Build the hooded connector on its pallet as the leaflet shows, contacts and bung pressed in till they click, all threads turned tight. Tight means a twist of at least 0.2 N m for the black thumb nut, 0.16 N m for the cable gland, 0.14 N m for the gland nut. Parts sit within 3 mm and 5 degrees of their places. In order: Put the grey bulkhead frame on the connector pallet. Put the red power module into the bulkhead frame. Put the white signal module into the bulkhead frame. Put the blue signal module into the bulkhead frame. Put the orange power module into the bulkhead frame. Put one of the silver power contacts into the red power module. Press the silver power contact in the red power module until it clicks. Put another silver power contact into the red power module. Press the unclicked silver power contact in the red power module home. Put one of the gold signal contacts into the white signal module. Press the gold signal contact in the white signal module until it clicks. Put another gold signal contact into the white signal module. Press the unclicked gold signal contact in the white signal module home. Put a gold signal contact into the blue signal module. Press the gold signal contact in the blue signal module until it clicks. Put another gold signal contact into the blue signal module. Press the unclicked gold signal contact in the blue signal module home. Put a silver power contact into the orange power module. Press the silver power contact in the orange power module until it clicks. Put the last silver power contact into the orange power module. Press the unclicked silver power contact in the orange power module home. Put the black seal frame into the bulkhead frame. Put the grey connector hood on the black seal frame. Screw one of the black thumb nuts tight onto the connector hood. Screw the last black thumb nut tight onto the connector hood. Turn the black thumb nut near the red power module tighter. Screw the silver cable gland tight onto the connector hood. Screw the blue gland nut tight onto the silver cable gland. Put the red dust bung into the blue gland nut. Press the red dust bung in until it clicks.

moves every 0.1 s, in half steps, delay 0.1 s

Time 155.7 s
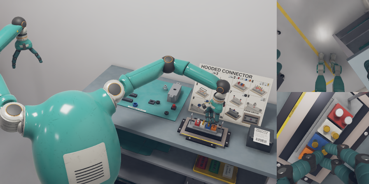C533 R612738543496600508473491596000t500493645i512511646m488501644e549670572 L352691607500600500590500544126t500575645i512426647m488426647e329659541

R500500500t500499500i500499500m500499500
Rt500498500i500501500m500502500
R500498500t500497500i500503500m500503500
R500488500494500498500t500497500i500504500m500505500
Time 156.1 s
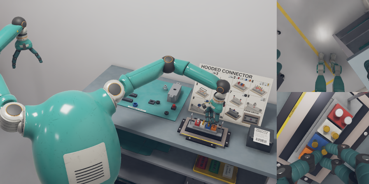C533 R611737543496600509473491596000t500490645i512513647m488502644e549670572 L352691607500600500590500544126t500575645i512426647m488426647e329659541

R498478504491498496500t500492500i500508500m500511501
R494472513489498495500i500506500m500511502
R489476519489500495500i500502500m500510502
R488486523493500497500i500499500
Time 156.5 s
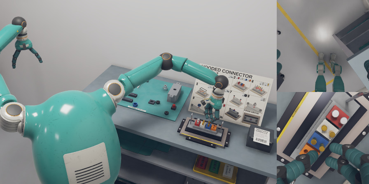C533 R611733544499600502472498596015t500483645i512519647m488512645e546667575 L352691607500600500590500544126t500575645i512426647m488426647e329659541

R486500522t500499500
R492508514
R498512506m500501500
R500514500
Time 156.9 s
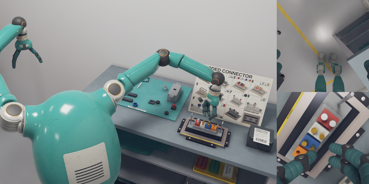C533 R609733548500600500472500596018t500482645i512518647m488516646e542663579 L352691607500600500590500544126t500575645i512426647m488426647e329659541

R501514498
R501514498
R501516498
R502518496t500498501
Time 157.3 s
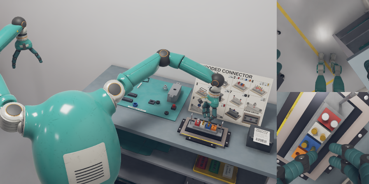C533 R609735548500600499472501596017t500484644i512517647m488517646e543664579 L352691607500600500590500544126t500575645i512426647m488426647e329659541

R502520496t500497502
hold
Rt500495502
Rt500494503
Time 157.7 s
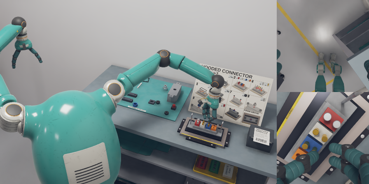C533 R609736547500600499472501596015t500485644i512517647m488517646e543664578 L351691607500600500590500544126t500575645i512426647m488426647e329659541

Rt500493503
R500508500t500492503
R500500500t500492503
R497488501t500490503i500502500m500503500
R480478511500504500500t500490503
R459472530500506500500t500498500
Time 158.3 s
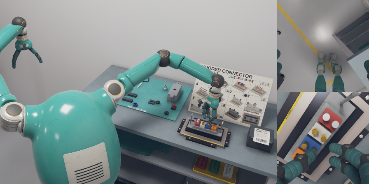C533 R608735547500600500473500596024t500477647i512518647m488518646e541662580 L352691607500600500590500544126t500575645i512426647m488426647e329659541

R434468548500506500500t500503498
R415464561500508500500t500505498
R403466569500510500500
R399472572500512500500e397454547
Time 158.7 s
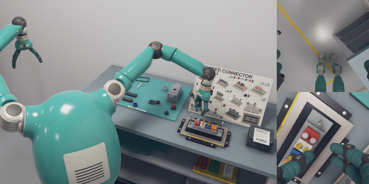C533 R596729557500600500477500597025t500478646i512519647m488520646e530655588 L352691607500600500590500544126t500575645i512426647m488426647e329659541

R397478573499512502500
R397484573501512503500
R396490575501512503500
R396492575499512502500
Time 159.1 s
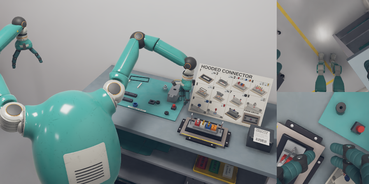C533 R571724575500600500487500599023t500479645i512519647m488520646e500647600 L352691607500600500590500544126t500575645i512426647m488426647e329659541

R396496575500510500500
R396498575500510500500e381508514
R396498575499512502500e383510504
R396498575501512503500
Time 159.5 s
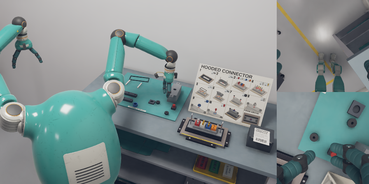C533 R548723591501600500495500600023t500479645i512519647m488520646e474648604 L352691607500600500590500544126t500575645i512426647m488426647e329659541

R396500575502512501500
R396504575502510501500
R396510575499510502500e398532480
R397514573499512502500e410532477
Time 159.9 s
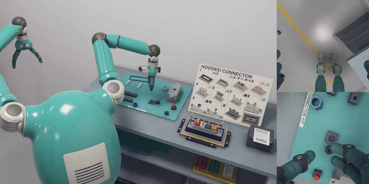C533 R529724605501600500502500600023t500479645i512519647m488520646e455654603 L352691607500600500590500544126t500575645i512426647m488426647e329659541

R397522573502512501500e418540473 Le498502499
R399532572502510501500e426546475
R407538569502510501500e440542477
R416544560499510502500
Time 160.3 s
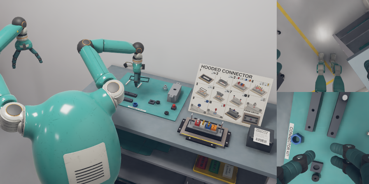C533 R507729621501600500511500599023t500479645i512519647m488520646e436663598 L352691607500600500590500544126t500575645i512426647m488426647e329659541

R432546547499508502500
R449536539502506501500
R465528526
R478520517502502501500
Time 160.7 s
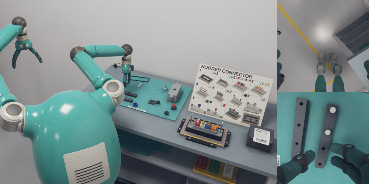C533 R492738632500600499517501599023t500479645i512519647m488520646e428672595 L352691607500600500590500544126t500575645i512426647m488426647e329659541

R490510509
hold
hold
hold
R500512500
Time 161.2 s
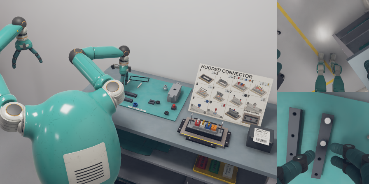C533 R489741634500600500518500598023t500479645i512519647m488520646e427674594 L352691607500600500590500544126t500575645i512426647m488426647e329659541

R499524502
R497532501
R499532502
R500528500
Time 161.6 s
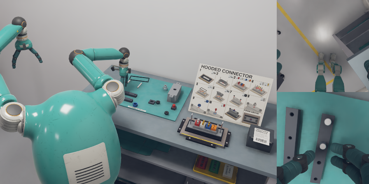C533 R488745634500600500518500598023t500479645i512519647m488520646e426676595 L352691607500600500590500544126t500575645i512426647m488426647e329659541

R500520500
hold
R500504500
R500500500
